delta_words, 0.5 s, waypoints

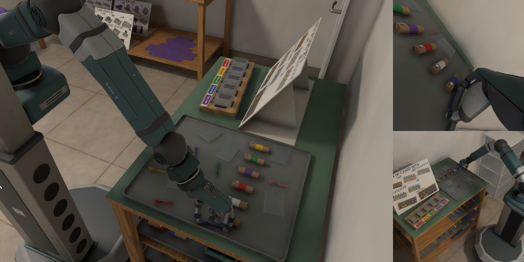R 43 675 393, -5 99 -15, 93 -1 -37, 34, tips 14 13 124, 15 81 125, 6 44 68. Base. Camera 694, 0 68 73, 100 0 0

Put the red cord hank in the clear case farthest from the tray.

R left 14 down 2 away 12 tipaway 9 cw 14 tipright 5 close 15t502503500i500495500m500500501 B500500500
